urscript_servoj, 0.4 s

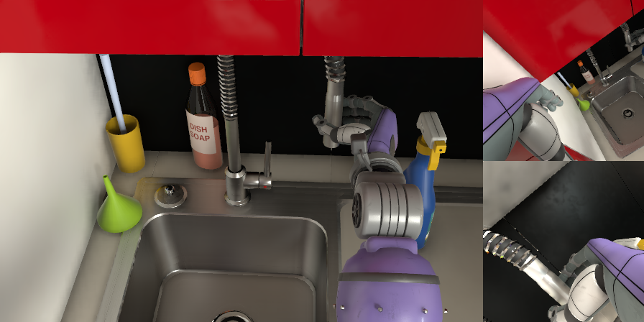R joints 62 42 -8 83 49 -43 75, 689 -359 325, 71 66 -23, 68 -73 2, 35, tips 15 21 124, 21 70 125, 4 71 125, -12 72 122. L joints 166 20 -72 88 111 -115 75, 290 20 590, 0 0 -100, -100 0 0, 96, tips 15 12 123, 21 -106 124, 4 -106 125, -13 -107 122. Torso joints 491. Camera 10 -316 884, 71 10 -69, 9 -99 -5
servoj([1.0759, 0.7321, -0.1327, 1.4422, 0.8599, -0.7581, 1.3176]) # right
rq_move(162) # right
set_thumb([0.015, 0.021, 0.124]) # right
set_index([0.021, 0.070, 0.125]) # right
set_middle([0.004, 0.071, 0.125]) # right
set_ring([-0.012, 0.072, 0.122]) # right
servoj([2.8979, 0.3571, -1.2518, 1.5306, 1.9360, -2.0102, 1.3135]) # left
rq_move(0) # left
set_thumb([0.015, 0.012, 0.123]) # left
set_index([0.021, -0.106, 0.124]) # left
set_middle([0.004, -0.106, 0.125]) # left
set_ring([-0.013, -0.107, 0.122]) # left
set_torso([0.491])

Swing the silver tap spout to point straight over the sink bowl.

servoj([1.0819, 0.7238, -0.1379, 1.4353, 0.8499, -0.7556, 1.3191]) # right
rq_move(198) # right
set_thumb([0.015, 0.026, 0.124]) # right
set_index([0.021, 0.062, 0.125]) # right
set_middle([0.004, 0.063, 0.125]) # right
set_ring([-0.012, 0.064, 0.122]) # right
